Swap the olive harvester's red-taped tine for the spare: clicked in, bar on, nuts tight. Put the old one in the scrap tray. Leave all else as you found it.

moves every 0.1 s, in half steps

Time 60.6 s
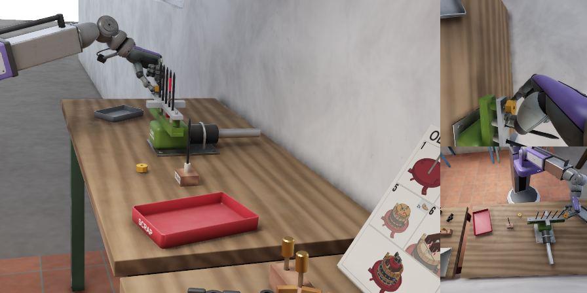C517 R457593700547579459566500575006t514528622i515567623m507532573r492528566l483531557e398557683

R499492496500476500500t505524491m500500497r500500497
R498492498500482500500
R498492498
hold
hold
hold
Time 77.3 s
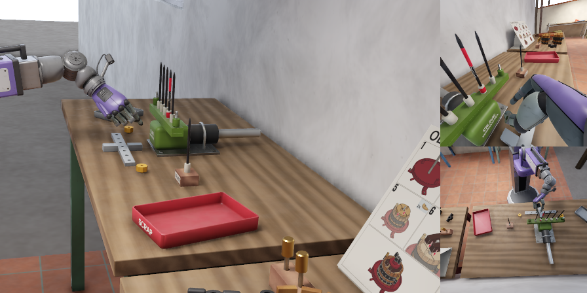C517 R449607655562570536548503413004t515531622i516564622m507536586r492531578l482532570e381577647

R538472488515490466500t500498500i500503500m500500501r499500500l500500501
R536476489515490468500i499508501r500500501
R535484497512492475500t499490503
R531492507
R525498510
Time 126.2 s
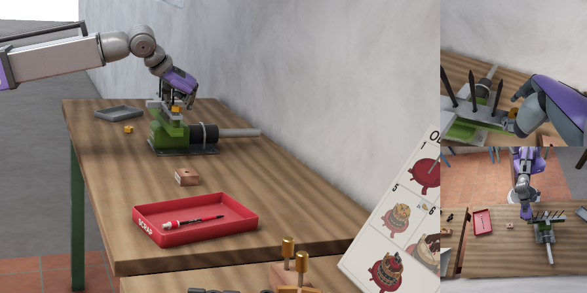C517 R480593645496593536599500511015t515520622i516569623m507532570r492529564l483531557e430554617

R444496498m500500501
R457494473t500502500i500501500m500500506r500500503l500500506
R494500459t499501501i499502500m500502511r500499507l500500509
R508502449m500502510r499501510l500500506
R500502445i498495500m499503508
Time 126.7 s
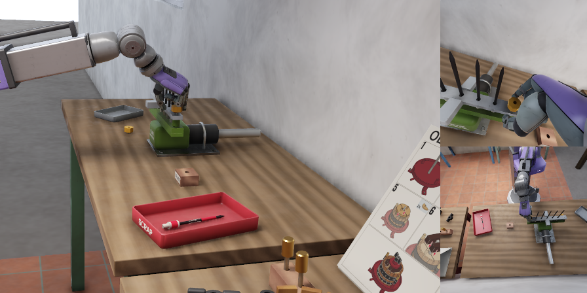C517 R474593640496593536599500512017t515523622i516578623m507533580r492529571l482531564e424554612

R523498467i499491500r499501502l500501502
R553496496i500491500r500501501l500501504
R541498522i500497500m500501502r500501501l500501505
R502500539i500501500m500501502r500501503
R491502549
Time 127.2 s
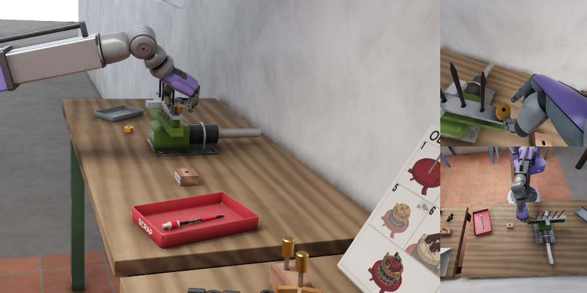C517 R480593639496593536599500511018t510520622i515569623m506536584r492531576l482532568e431554612

R498504554t506505500i500502500l500500502
R475502533t505509499
R443496504t503509499
R457494475t500502500m500500501
R494500459t499499500l500501501
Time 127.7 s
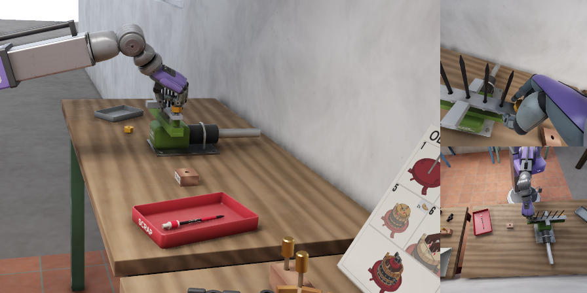C517 R473593645496593536599499511013t516526622i515572623m506536585r491531578l482532569e423554616

R506504446
R500502443i499495499
R523498467i499492499l500500501
R553496496i500492499
R539498522i500498500
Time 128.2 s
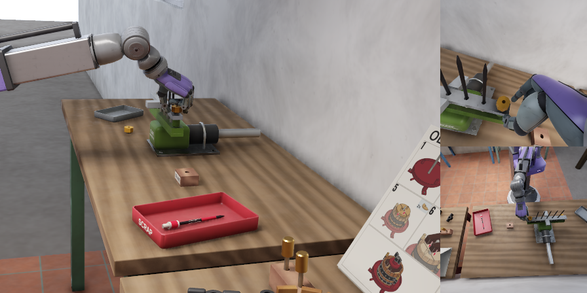C517 R479594636496593536599500511014t515524622i515570622m506536586r491531578l482532570e429554609

R502500539i500501500
R492502551
R498504554t505505500
R475500531t505509499
R443496502t503509499
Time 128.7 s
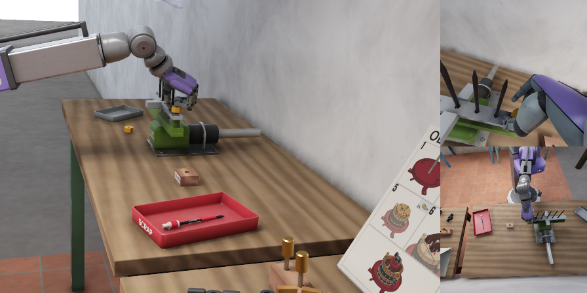C517 R478594646496593535599500511015t515523622i515570622m506536586r491531578l482532570e429554618

R457496475t501502500
R498500461t499499500
R521502457
R518502458i499496500
R510500475i500495500
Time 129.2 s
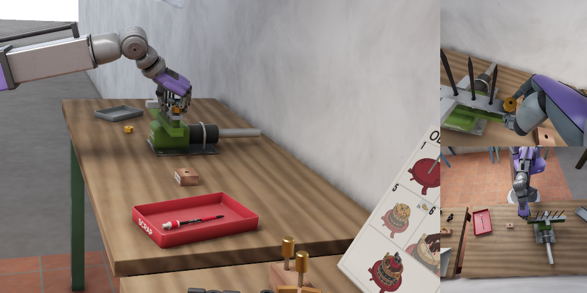C517 R476594638496593536599500511015t515524622i515573623m506536586r491531578l482532570e426555611

hold
Ri500499500
Ri500501500
hold
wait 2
R521496495
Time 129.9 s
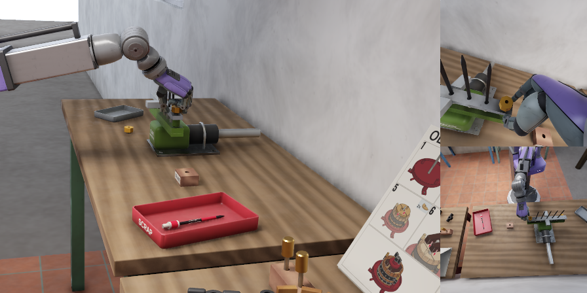C517 R477594637496593536599500511014t515524622i515571623m506536586r491531578l482532570e427555610

R537494495
R521496511
R493500533
R490502551
R498504554t506505500
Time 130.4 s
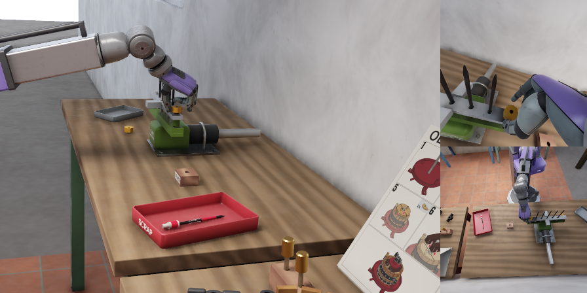C517 R480594643496593536599500512022t512516622i515571623m506536586r491531578l482532570e430554614

R475500533t506509499
R443496502t504509499
R457494475t501502500
R494500459t499499500
R506504448
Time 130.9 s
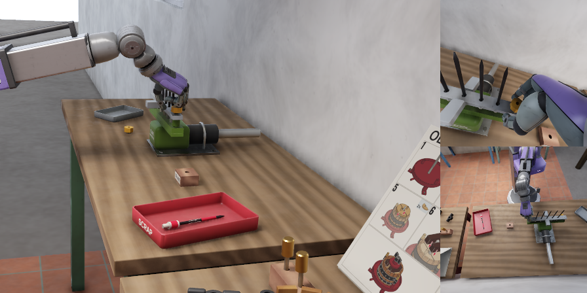C517 R474594641496593536599499512017t516525622i516577623m506536586r491531578l482532570e424555615

R500502445i499495500
R523498467i499491500
R553496496i500491499
R541498522i500497500
R504500539i500501500
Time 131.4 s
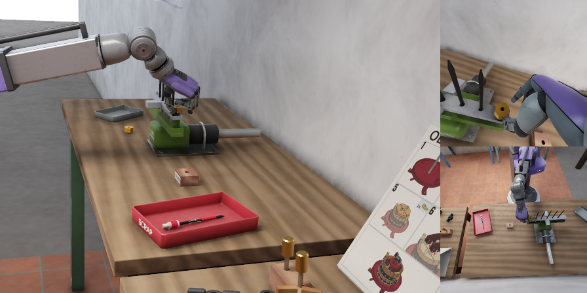C517 R481594638496593536599500511017t511521622i515569623m506536586r491531578l482532570e431554610

R493502549
R498504554t506505501
R473502532t505509500i500501500
R443496504t502509499
R457494475t500502500
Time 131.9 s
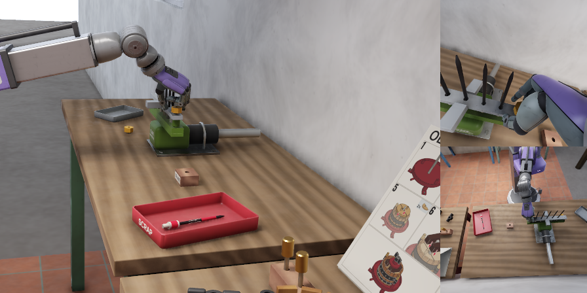C517 R473594645496593536599500511013t516526622i515571623m506536586r491531578l482532570e425555617

R494500459t499499500
R506504448
R500502445i499494499
R523498467i500492499
R553496496i500491499
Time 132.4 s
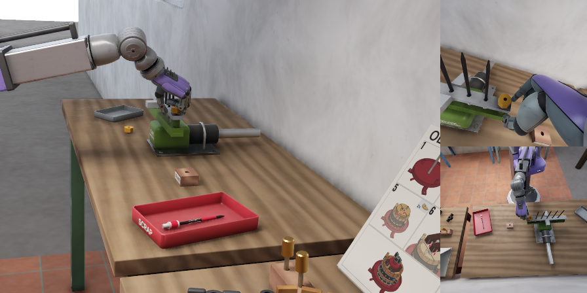C517 R477594636496593536599500511014t515524622i515570623m506536586r491531578l482532570e426555609

R539498522i500498500
R502500539i500501501
R493502549
R498504554t506504500
R475502533t506509499i500501500
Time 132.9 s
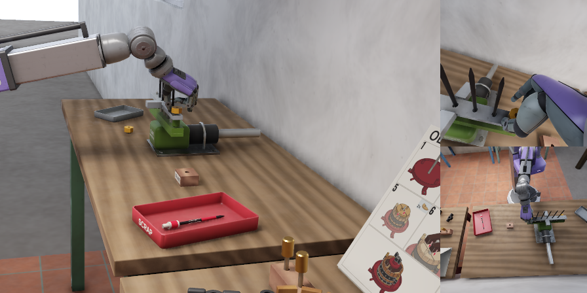C517 R479595646496593536599500511017t515521622i515571623m506536586r491531578l482532570e431555617

R443496504t503508499
R457494475t501503500
R494498459t499500500
R506504448t498498500
R500504443i498495499
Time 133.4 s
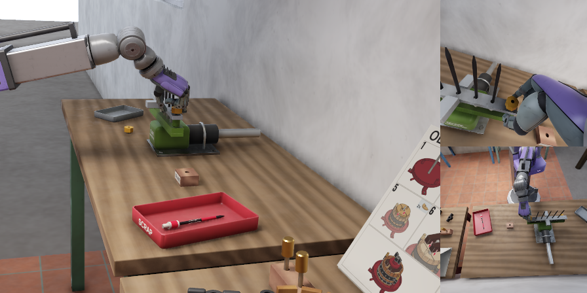C517 R474594639496593536599499511018t516525622i515578623m506536586r491531578l482532570e424555612

R523498467i499492499
R553494496i500491499
R539496522i500498500
R502500539i500501500
R493502549t502502500
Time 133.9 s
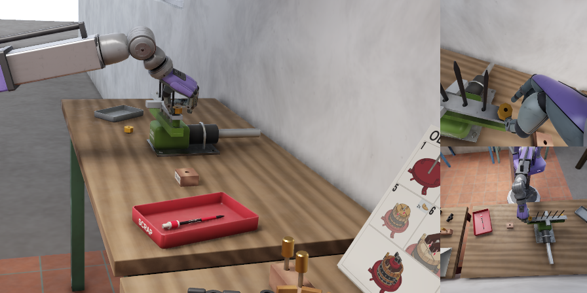C517 R480594640496593535599500511018t508520622i515570623m506536586r491531578l482532570e431554612

R498504554t506503500
R472502536t511507500
R443498514t514512500
R459496478t505506500
R498498461t500501500
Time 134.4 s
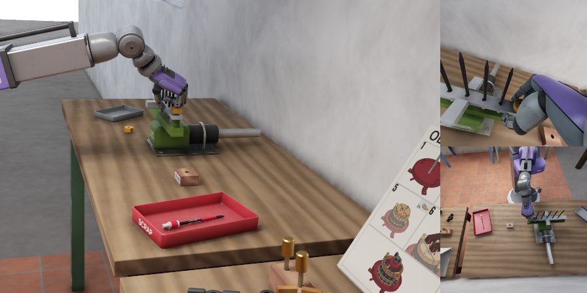C517 R473594644496593536599500512013t518526622i516572623m506536586r491531578l482532570e423555616

R521502455t498499500
R521500455i498499500
R511498465t498499500i498498500
R502498486t499499500i499498500
hold
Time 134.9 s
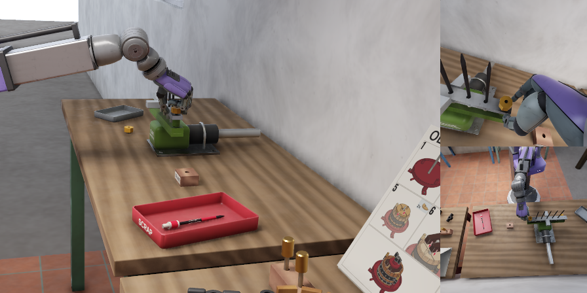C517 R476595637496593536599500511014t515524622i515571623m506536586r491531578l482532570e427555610

hold
R500498500
hold
hold
hold
R500498502
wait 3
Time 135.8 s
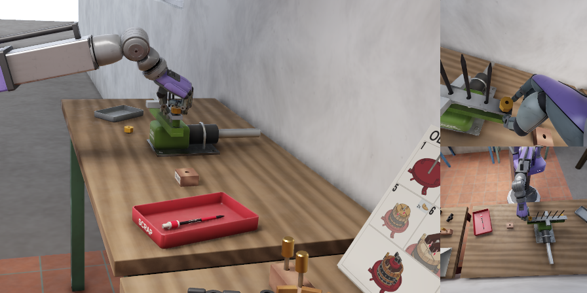C517 R477595638496593536599500511015t515524622i515571623m506536586r491531578l482532570e427555610

R498498500500494500500t500498500i501502500
R500498502500488500500
R501498506500480500500t500498500i500502500
R502498512498472498500
R502496512498466498500
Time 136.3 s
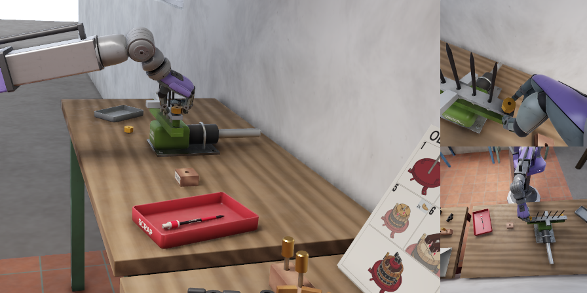C517 R477595640491594534596499528018t515522622i515573623m506536586r491531578l482532570e430555609

R502496512498466500500t500502500
R501498508500474502500t500505500i500496500
R499498506500482500500
Rt500505500i500496500
Rt500499500i500496500
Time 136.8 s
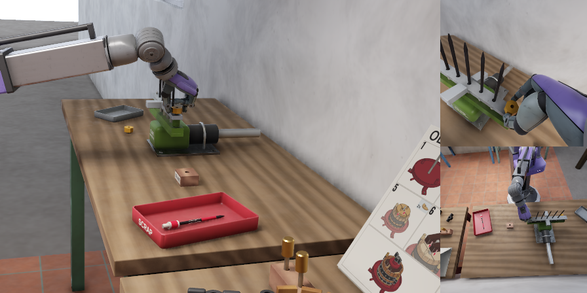C517 R477594641485594531590500544012t515526622i515569623m506536586r491531578l482532570e436554608

Rt500499500i500496500
Ri500497500
Rt502517495i503484497m500499499r500500498l501500499
Rt504533486i506467489m500498496r500499496l501499496
Rt506543477i509456479l502499496
Rm500498496r500499496l502499496
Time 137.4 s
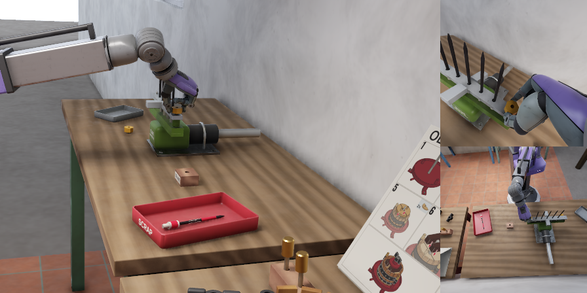C517 R477594641485594531590500543007t515528621i515566623m506534583r492531575l482531567e436554608

Rt506542477i509456478m500498496r500499496l502500496
Rm500499496r500499496l501499496
R498498498500504500500m501499496r500499496l501499496
R498498498500510500500m501499496r500499496l501499496
R498498498500520500500m500499496r500499496
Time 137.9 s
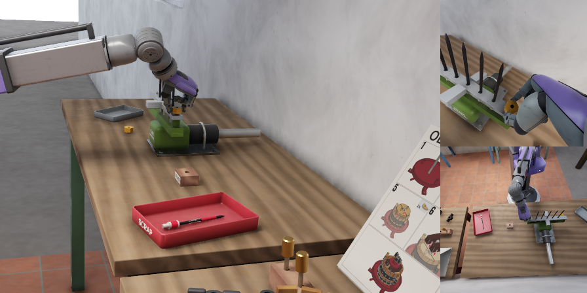C517 R477594641486594532591500541006t515528622i515565623m507533578r492529570l484530561e435554609

R498498500500528500500m500499496r500499496
R496498499500532500500m500499496r500499496l500501499
R496498497500534500500
R498498498500534500500m500500497r500500497l500501499
R498498498500534500500
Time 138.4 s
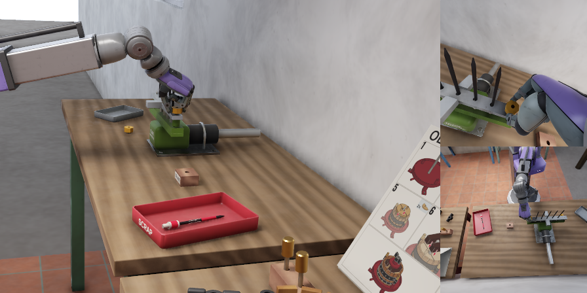C517 R477594641495594534599500515004t510529621i517565623m507532573r492528566l483531558e428554613

R498498498500536498500
R499498496500536498500t514541477m500501498r500501497
R499498496498534498500
R499498496498532500500t517540477
R499498496500526498500
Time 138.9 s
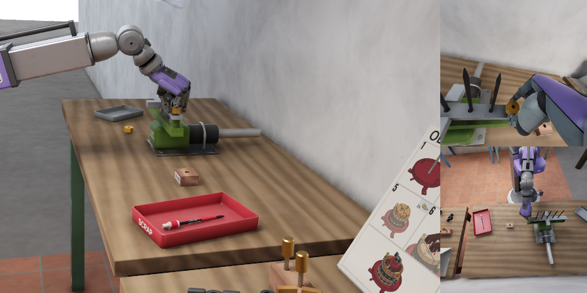C517 R477594642504594534599500488004t507530620i517565623m507533570r492529565l483531557e422554620

R499498496500518498500t518541477
hold
hold
Rt519541477i507457479
hold
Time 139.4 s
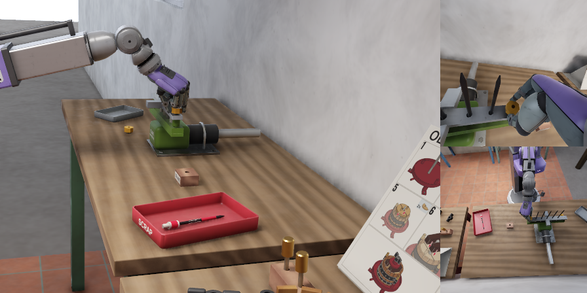C517 R477594642507594534598500478004t508530620i517565623m507533570r492529564l483531557e421555622

Rt520541476
hold
hold
R499498496504502499500t510523491i502476493r500500499
R499498496509502497500t499500500i500499500r500500501l501500500
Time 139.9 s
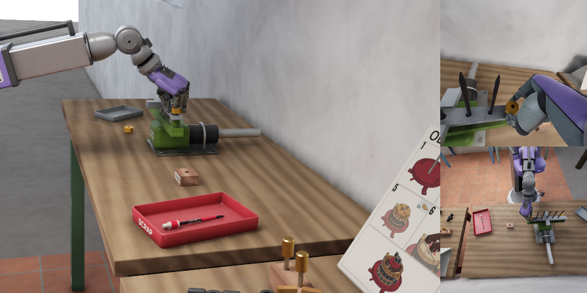C517 R477594641507594534598500478005t510529621i517566623m507533570r492529564l483531557e421555622

Ri500501500r499500500l500500499
Rt500499500r500500499l499500500
Rr500500499l500500501
R498498498t501500500i500501500l500500501
R497486493498502500500t501496500i500504500m500500501r500500501
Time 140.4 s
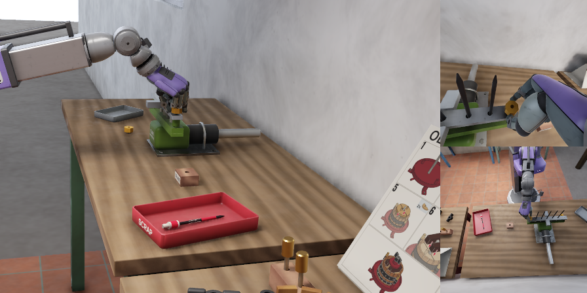C517 R477594641509593537597500478009t508527621i517569623m507533570r492529565l483531557e421555621

R491470491496500501500t504490500i499510500m500501508r499501507l500499505
R479460495492496501500t505492500i498509499m500502509r499501506l500501509
R463460505488492498500t504496501i498505500m499502509l500500506
R442472520481486495500t503500501i499500500m499503508r500501503l500501504
R424484535475478492500t502502501i500498500m500501503r500501503l500500505
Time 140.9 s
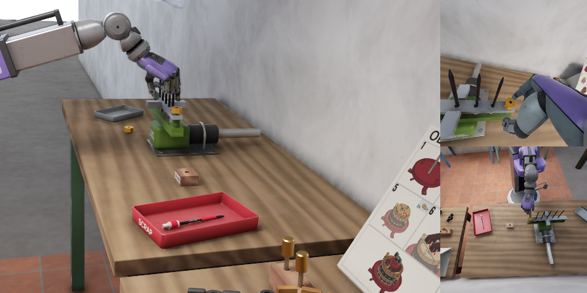C517 R468586642508596526599496485022t514519622i515577623m506535582r492530572l482531564e414548623

R412498549473472492500i499497500m500501503r500501503
R408504559471472492500m500501503r500501503l500500504
R420510561471472492500r500501503l500501502
R437514557473472492500l500501502
R449518557473472492500m500500502l500501502
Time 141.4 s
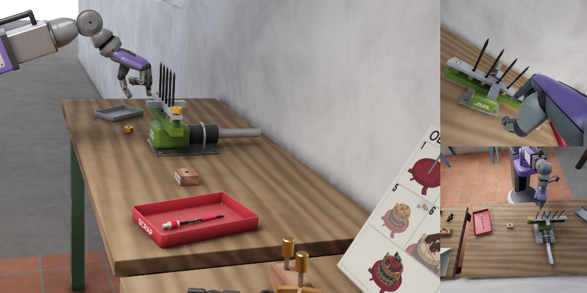C517 R448589656513599504598487512020t515521622i515574623m506536585r492532577l482531569e394550637

R455522560473472492500l500501502
R456524564473472492500
R458526564473472492500
R458528564473472492500
R458528564473472492500
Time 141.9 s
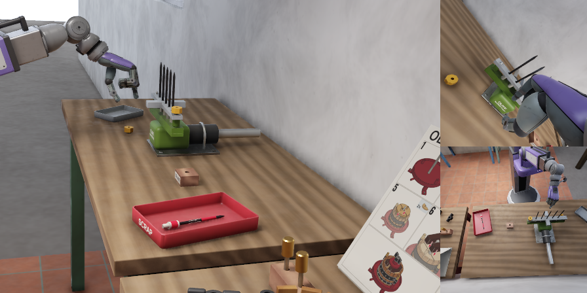C517 R437595672522596483591486539020t515521622i515574623m506536587r492532578l482532570e383557652

R462528563473472490500
R470530562473472490500
R477538569473472492500
R484546579473472492500
R493552584473472492500
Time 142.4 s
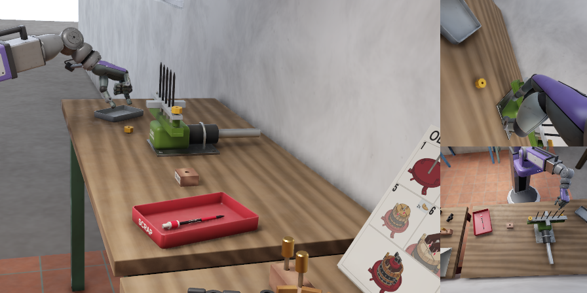C517 R432605690536587467577492563020t515521622i515574623m506536587r492532578l482532570e376566668

R502556581473472492500
R507554572477476492500
R507548560481480493500
R507542535490488497500
R504534515
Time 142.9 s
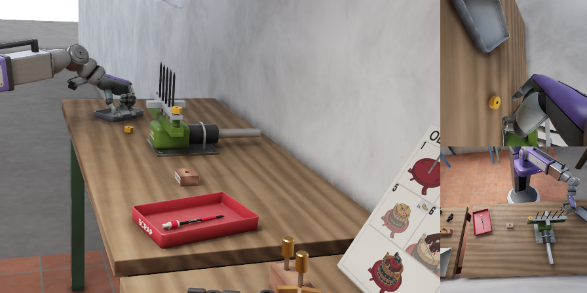C517 R434618705547579460565500576020t515521622i515574623m506536587r492532578l482532570e377577684

R502520502
hold
R500498498500500500500
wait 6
R501498496
hold
hold
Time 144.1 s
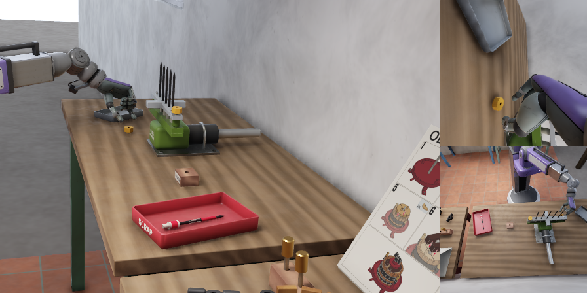C517 R434620705547579460565500576020t515521622i515574623m506536587r492532578l482532570e377580684

hold
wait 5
R500510498
R502522498500498500500
R502530500
R504532501500498500500t500502500i500492500
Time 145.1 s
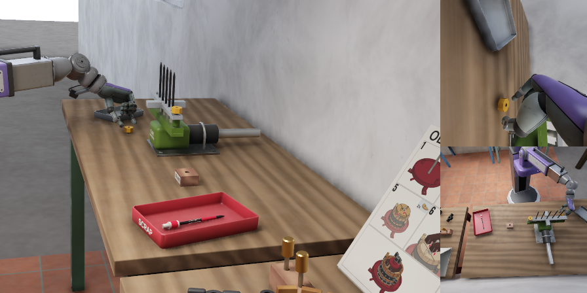C517 R434625706547579460565500576020t515521622i515574623m506536587r492532578l482532570e378583684

R504530503t500505500i501489499
R502524500t500505500i501490499
R500512500t500505500i500499500
Rt501503499i500499500
Rt502510497i501492498m500499497r500499497l501500498
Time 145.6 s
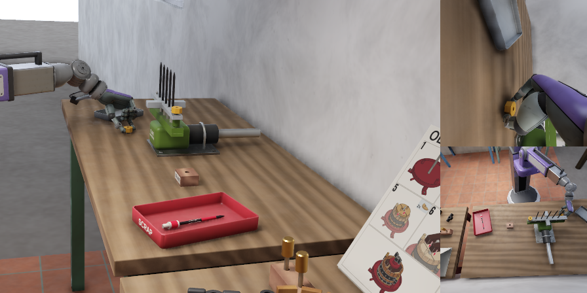C517 R435629706547579460564500577011t514525622i515567623m506536586r492532578l482532570e378587685

Rt503515495i503483496m500498496r500499496l502499496
Rt502516495i503481495m500498496r500499496
Rm500498496r500499496l502499496
Rm500498496r500499496l501499496
Rm500499496r500499496
Rm500499496r500499496l501499496
R500492498m500499496r500499496l501500496
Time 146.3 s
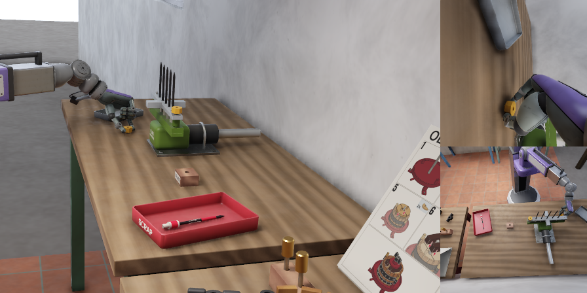C517 R435629706547579460564500577008t515526622i515565622m507533579r492530571l483530562e378587685

R500480498m500499496r500499496
R501460494500498500500m500499496r500499496
R503442490500496500500m500499496r500499496l500501498
R506426487502492500500
R509410481502486500500m500500497r499500497
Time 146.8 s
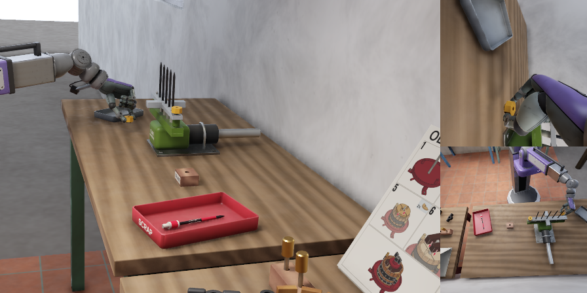C517 R436618705548579462562500579007t515526622i515565622m507532573r492528566l483531557e379578683

R516400474500482500500
R526398474500480500500
R542406478500478500500m500500498r500501498
R562416481500476498500
R575434485500478498500
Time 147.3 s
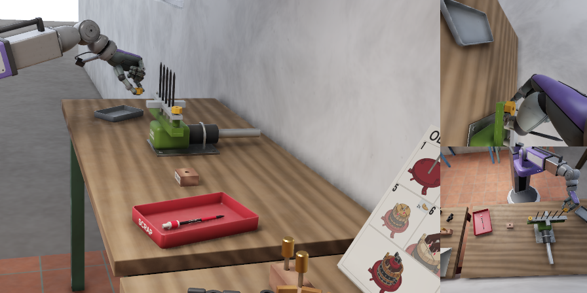C517 R445594700554579472546500589007t515526622i515565622m507532570r492529564l483531557e388558673

R574454489500480498500
R558480493500486500500
R529506494500492500500
R509516497
R500510498500500498500
